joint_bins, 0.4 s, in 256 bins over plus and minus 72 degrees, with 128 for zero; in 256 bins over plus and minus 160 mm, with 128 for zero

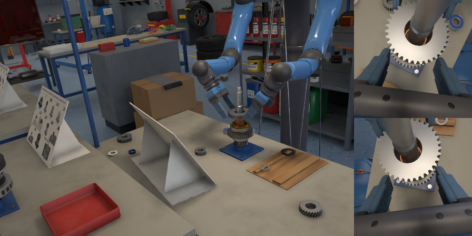R joints -3 35 66 35 -98 100, 639 -57 179, 0 57 -82, 100 -1 -1, 74. L joints -5 35 66 34 -97 101, 639 43 180, 0 -56 -83, -100 -2 0, 75. Torso joints 707. Base. Camera 1802 556 695, -73 -57 -37, -57 81 -11

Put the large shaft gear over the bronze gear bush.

128 127 126 128 131 127 185 128 128 126 128 131 126 184 128 128 128 128
